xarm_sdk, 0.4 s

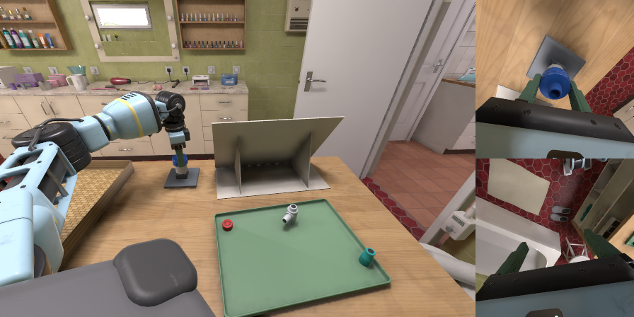R 355 -336 254, 0 0 -100, 0 100 0, 110. L 436 662 94, -1 1 -100, 35 94 0, 53. Base. Head 48 32. Camera 186 66 477, 57 63 -53, 74 -67 0
right.set_servo_cartesian([354.7, -336.4, 254.4, 180.0, 0.1, -180.0])
right.set_gripper_position(850)
left.set_servo_cartesian([435.6, 662.2, 93.7, 179.9, -0.6, 159.3])
left.set_gripper_position(407)
base.move(0.0, 0.0, 0.0)
head.move(47.9, 32.0)

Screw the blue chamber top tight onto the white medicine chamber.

right.set_servo_cartesian([354.9, -336.3, 254.4, 180.0, 0.1, -180.0])
left.set_servo_cartesian([435.6, 662.2, 92.7, 180.1, -0.6, 142.9])
left.set_gripper_position(330)
base.move(-0.1, 0.0, 0.0)
head.move(47.8, 32.0)
